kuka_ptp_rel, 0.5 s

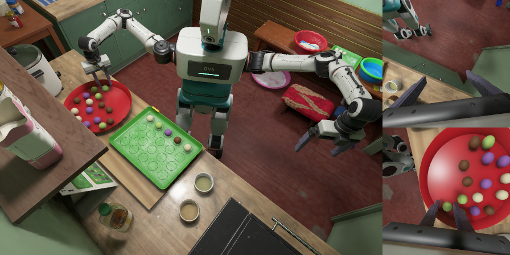R joints 81 132 -71 119 -78 97 -49, 149 -558 102, 0 1 -100, 62 -78 0, 44. L joints 139 45 -131 59 119 -105 5, 499 441 271, 0 0 -100, 0 100 0, 128. Torso joints 366. Base. Camera 918 -14 989, -53 -4 -85, -12 99 4

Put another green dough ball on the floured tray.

R: PTP_REL {A1 0.06, A2 1.14, A3 -3.00, A4 -2.54, A5 -1.64, A6 -1.94, A7 -3.12}
L: PTP_REL {A1 0.04, A2 0.02, A3 0.00, A4 0.06, A5 -0.01, A6 0.00, A7 0.04}
